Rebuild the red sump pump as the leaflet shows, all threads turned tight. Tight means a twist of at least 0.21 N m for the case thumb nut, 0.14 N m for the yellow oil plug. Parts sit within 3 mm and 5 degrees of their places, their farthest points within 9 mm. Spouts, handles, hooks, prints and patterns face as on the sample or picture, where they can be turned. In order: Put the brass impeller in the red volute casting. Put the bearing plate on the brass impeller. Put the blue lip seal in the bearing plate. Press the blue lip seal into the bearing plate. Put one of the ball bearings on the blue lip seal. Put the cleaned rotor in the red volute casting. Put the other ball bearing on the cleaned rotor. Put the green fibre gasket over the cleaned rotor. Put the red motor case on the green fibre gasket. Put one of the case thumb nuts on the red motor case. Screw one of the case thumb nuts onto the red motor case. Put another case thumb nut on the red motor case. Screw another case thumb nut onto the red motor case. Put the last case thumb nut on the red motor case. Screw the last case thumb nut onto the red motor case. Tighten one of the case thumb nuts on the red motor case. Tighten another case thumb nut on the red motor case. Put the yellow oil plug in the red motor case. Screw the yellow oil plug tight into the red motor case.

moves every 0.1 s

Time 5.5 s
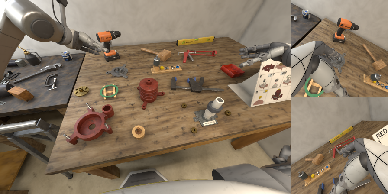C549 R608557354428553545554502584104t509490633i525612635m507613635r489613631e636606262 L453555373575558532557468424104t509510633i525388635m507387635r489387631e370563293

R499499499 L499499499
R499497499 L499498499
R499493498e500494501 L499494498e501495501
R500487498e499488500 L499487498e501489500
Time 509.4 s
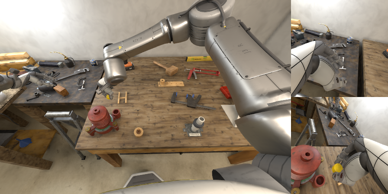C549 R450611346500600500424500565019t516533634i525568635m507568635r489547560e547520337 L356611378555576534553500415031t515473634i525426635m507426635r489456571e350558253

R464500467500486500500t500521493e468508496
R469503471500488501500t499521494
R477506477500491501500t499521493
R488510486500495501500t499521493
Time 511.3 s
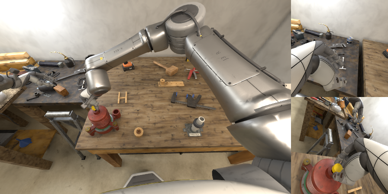C549 R434616333500600500413500548019t516533634i525568636m507568635r489547560e533526336 L356611378555576534553500415031t515473634i525426635m507426635r489456571e350558253

R501506498501500502500t498521493
R501506498t498521493
R502504498t498521493
Rt498521493
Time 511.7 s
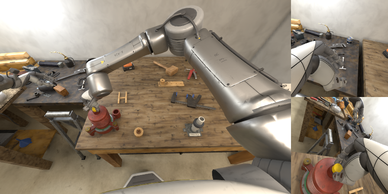C549 R434619333498600501413498548019t516533634i525568636m507568635r489547560e533528336 L356611378555576534553500415031t515473634i525426635m507426635r489456571e350558253

Rt498521493
Rt498521493
Rt498521493
Rt497519494i499488496m500493497e503512503
Rt497517494e509529507
Rt497516495i498489497m500494498e512540508
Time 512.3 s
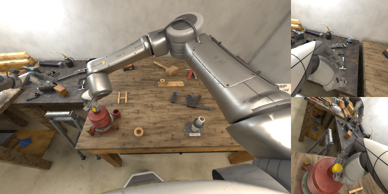C549 R434619333499600501412498548019t516533634i526568636m507568635r489547560e536533338 L356611378555576534553500415031t515473634i525426635m507426635r489456571e350558254

Rt497516495i498490497e512546507
R501499498t497515495e512547504
Rt497515496e510547501
R501500498t497510497i499493498m500496498e506543498
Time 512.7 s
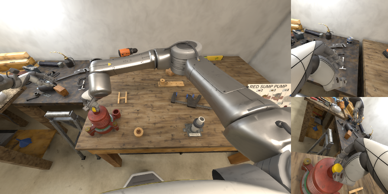C549 R434619333499600501413498548019t516533634i526568636m507568635r489547560e541552340 L356611378555576534553500415031t515473634i525426635m507426635r489456571e350557253

Rt499503499i499498499m500499499
R501500499500505500500t500501500i500501500m500501500
R501500499499525499500t500501500m500499500
R501499499499545499500t500501500i500499500m500499500
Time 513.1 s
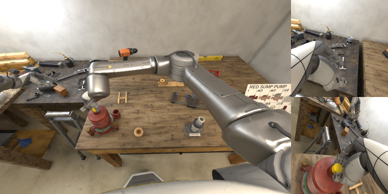C549 R434620333499600500421500562022t515531634i526570636m507569635r489547560e539558339 L356612378555576534553500415031t515473634i525426635m507426635r489456571e350558253

R501499499500554499500
R500499499501556499500
R501499498501555499500e446487479
R501499498501555499500t501503500i499498500e444473475
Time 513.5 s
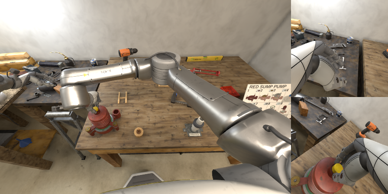C549 R434620333499600499492501600022t515531635i526569636m507569635r489547560e520555333 L356611378555576534553500415031t515473634i525426635m507426635r489456571e350558254

R502498499501556499500t501503499e446477471
R501497499501556499500t501504499m500498499
R501498499501550499500e462514472
R502499499501530499500t501504499i500498499
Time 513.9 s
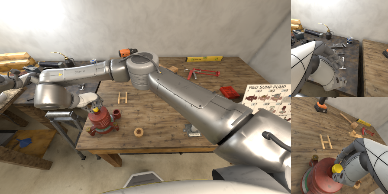C549 R434620333499600500560501580022t515531634i526569636m507569635r489547560e502553322 L356612378555576534553500415031t515473634i525426635m507426635r489456571e351558254

Rt501504499
Rm500498500
Rt501505499
R502499499500500500500t501507499i499496499r500497510
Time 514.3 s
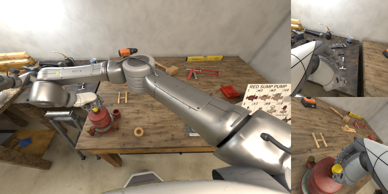C549 R434619333500600500573500569021t515531634i526568636m507568635r489547560e500553321 L356611378555576534553500415031t515473634i525426635m507426635r489456571e350557254

Rt501506499i499497499r500498506
Rt500501500i500499500m500500499r500501500
Rt500499500i500501500m500501500r500501494
Rt500499500r500501495
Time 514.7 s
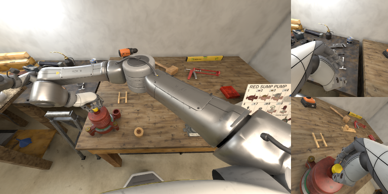C549 R435619333500600500573500568022t515530635i526569636m507569635r489546563e500553321 L356611378555576534553500415031t515473634i525426635m507426635r489456571e351557254

Rt500499500i500502500m500501500r500501497
Rt500499500m500502500r500501499
Rt499496500i500504500m500504500
hold
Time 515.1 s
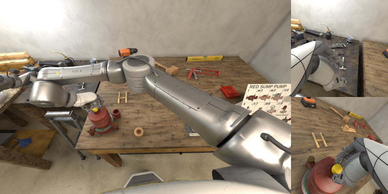C549 R435619333500600500573500568027t515528635i526571636m507571635r489547561e500553321 L356611378555576534553500415031t515473634i525426635m507426635r489456571e351557254

Rt500498500i500503500m500503500r500499502
Rt500501500i500502500r500498505
R501499498500495500500r500499506
R501498499500478501500r500499506e508478508
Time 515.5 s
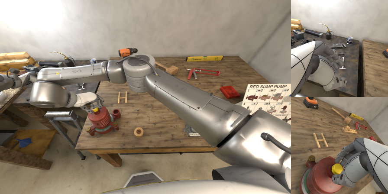C549 R434619333500600500571500571031t515527635i526574636m507574635r489545565e500553321 L356611378555576534553500415031t515473634i525426635m507426635r489456571e351557254

R501498500500462501500r500499505e514458512 Le501505504
R503498499499456500500r500499504
R503498499499454500500r500499503
R502498499500454500500
